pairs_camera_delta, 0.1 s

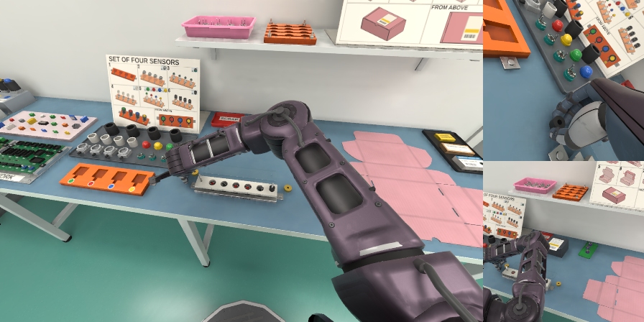R -194 61 632, 0 69 72, -36 -67 64, 11, tips 13 28 104, 21 51 106, 5 51 105, -9 35 48, -18 35 43. Base. Head -12 46. Camera 517, 0 -69 -72

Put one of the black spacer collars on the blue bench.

position x=+0 y=+5 z=+5 grip=-11 thumb thumb_x=+2 thumb_y=+9 thumb_z=-3 index index_x=-2 index_y=-7 index_z=-2 middle middle_x=+0 middle_y=-3 middle_z=-1 ring ring_x=+0 ring_y=+0 ring_z=+0 little little_x=+1 little_y=-1 little_z=+1 | base forward=+0 left=+0 turn_left=+0.0
